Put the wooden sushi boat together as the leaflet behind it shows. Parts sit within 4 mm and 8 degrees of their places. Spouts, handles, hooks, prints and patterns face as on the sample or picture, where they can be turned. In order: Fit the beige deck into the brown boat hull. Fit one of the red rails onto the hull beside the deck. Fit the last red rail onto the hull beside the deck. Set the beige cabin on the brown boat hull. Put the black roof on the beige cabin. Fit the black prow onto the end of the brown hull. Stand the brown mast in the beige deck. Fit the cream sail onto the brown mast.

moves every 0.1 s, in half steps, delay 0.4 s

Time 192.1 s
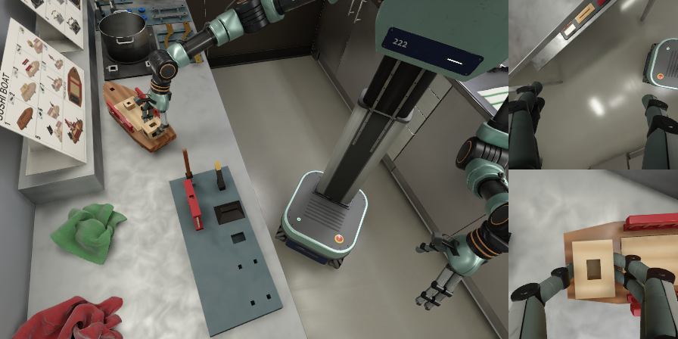C556 R425710426475594477430499572041t500472645i512529646m488530646e506629476 L615681298470594487532523592126t500575645i512426647m488426647e665657371

R504492500t500498500i500502500m500502500
R504486498t500497500i500503500m500503500
R504478498t500497500i500504500m500504500
R504468500t500493500i500507500m500507500
R508462499i500505500m500505500
R525456488501502502500m500503500
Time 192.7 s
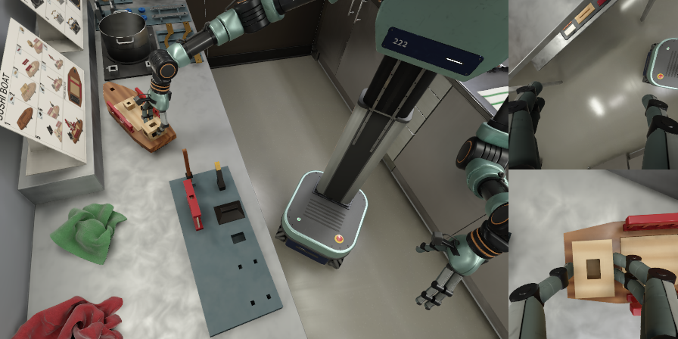C556 R425710426475594477430499572044t500469645i512531647m488531647e506629476 L615681298470594487532523592126t500575645i512426647m488426647e666657371

R546454470
R569458452500504500500
R582466443500504500500
R586474437500506500500
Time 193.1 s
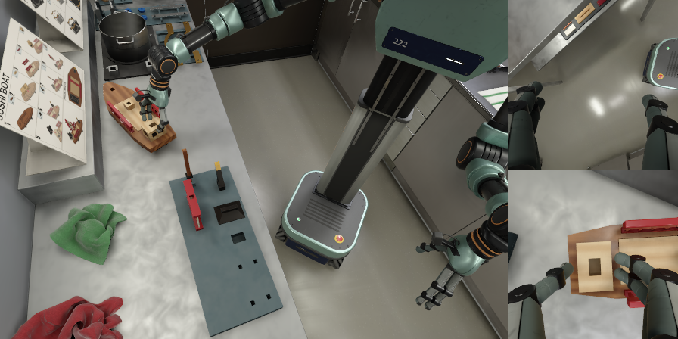C556 R425706425474594477430499572054t500465645i512536647m488536647e505626479 L615681298470594487532523592126t500575645i512426647m488426647e666657371

R585480433498506501500
R585484428500508500500
R583488427500508500500
R582494425499510498500
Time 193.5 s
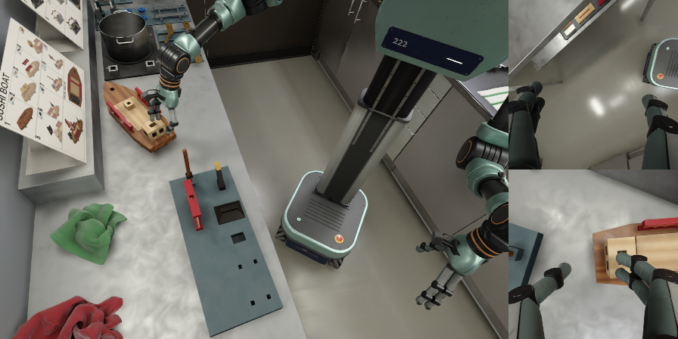C556 R437697416473594478432498573058t500462645i512538647m488538647e504619486 L615681298470594487532523592126t500575645i512426647m488426647e666657371

R582498425499512498500
R581502424501516497500
R577506423502516495500
R579510418501518493500
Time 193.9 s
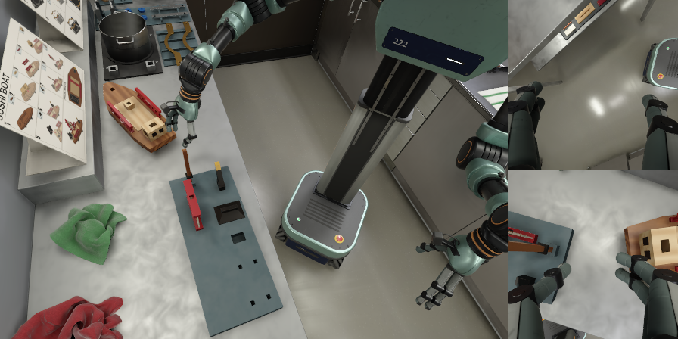C556 R452694404472594480436497576059t500462645i512538647m488538647e508628483 L615681298470594487532523592126t500575645i512426647m488426647e665657371

R573514420502518495500
R573520420502520495500
R570526422502520495500
R568532423500518494500
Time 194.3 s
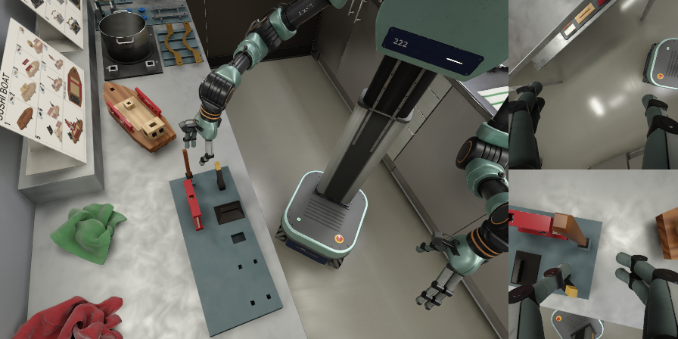C556 R470695386472594483444498583059t500462645i512538647m488538647e520646468 L615681298470594487532523592126t500575645i512426647m488426647e665657371

R562536425500516496500
R548538437501512497500
R536536451501510497500
R524530469
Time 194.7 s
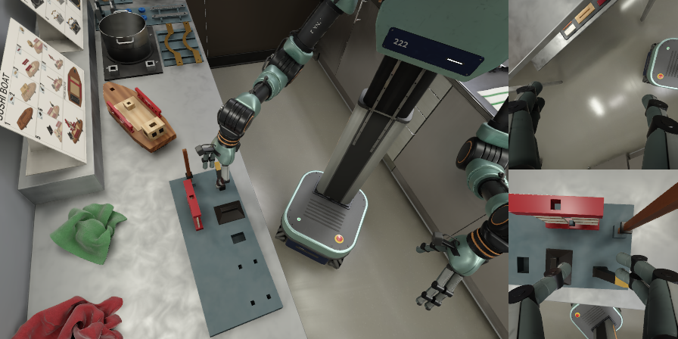C556 R482698371474596487455499589059t500462645i512538647m488538647e535657447 L615681298470594487532523592126t500575645i512426647m488426647e665658371

R514522486
R506510498
hold
hold
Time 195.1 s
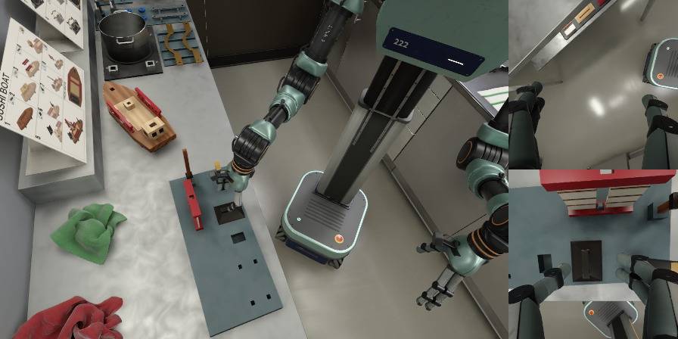C556 R494707356476597491465500594059t500462645i512538647m488538647e546657431 L615681298470594487532523592126t500575645i512426647m488426647e665658371

hold
hold
hold
R499500503500502500500
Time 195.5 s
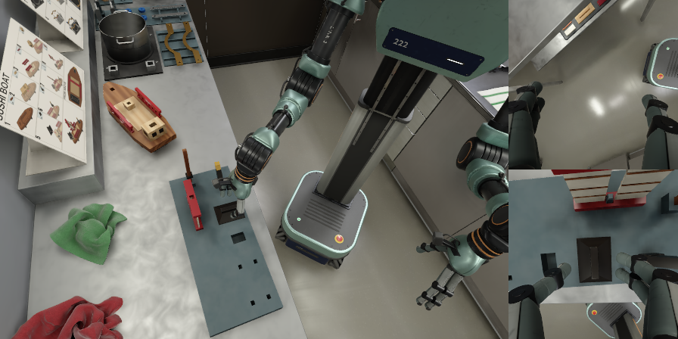C556 R496710353476597491466500594059t500462645i512538647m488538647e548657429 L615681298470594487532523592126t500575645i512426647m488426647e666658371

R496500502
hold
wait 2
R503502503t500504501i500496500m500496500
R504506505t500505501i500495500m500495500
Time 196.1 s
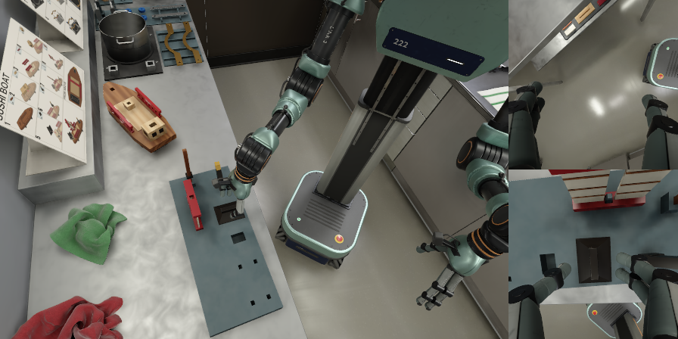C556 R496711354476597492466500594059t500462645i512538647m488538647e547657429 L615681298470594487532523592126t500575645i512426647m488426647e666658371

R504510505500498500500t500505500i500495500m500495500
R503512503t500505500i500495500m500495500
R503514503t500505500i500495500m500495500
R503514503499500498500t500505500i500495500m500495500
R501512502t500505500i500495500m500495500
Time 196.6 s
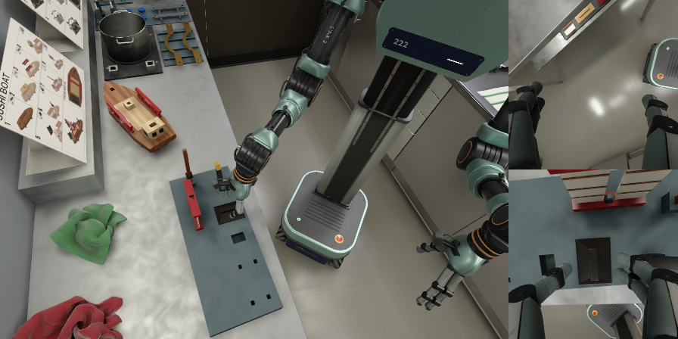C556 R496711354476597492466500594056t500463645i512536647m488536647e547657429 L615681298470594487532523592126t500575645i512426647m488426647e666658371

R501510502t500505500i500494500m500495500
R501508502t500505500i500495500m500495500
R503508501t500505500i500495500m500495500
R501506502t500505500i500494500m500495500
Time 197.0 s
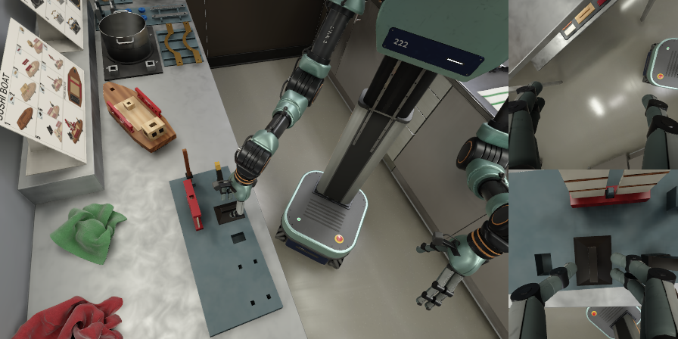C556 R496715354477597491466500594043t500470646i512530647m488530647e548657430 L615681298470594487532523592126t500575645i512426647m488426647e666658371

R501502502t500505500i500494500m500495500
Rt500505500i500494500m500495500
Rt500505500i500494500m500495500
Rt500505500i500494500m500495500
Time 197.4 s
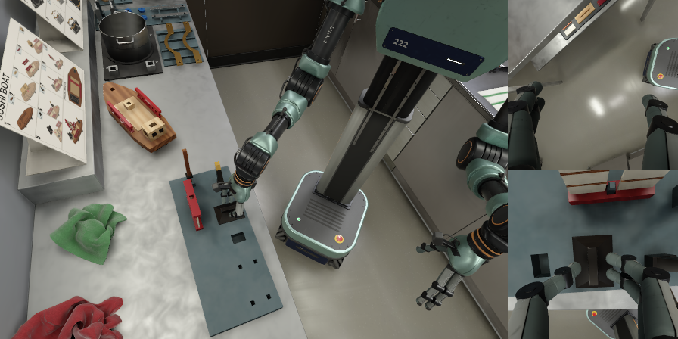C556 R496717354477597491466500594031t500476646i512524647m488524647e548657429 L615681298470594487532523592126t500575645i512426647m488426647e666658371

Rt500505500i500494500m500495500
Rt500505500i500494500m500495500
Rt500505500i500494500m500495500
Rt500500499i500499500m500495500
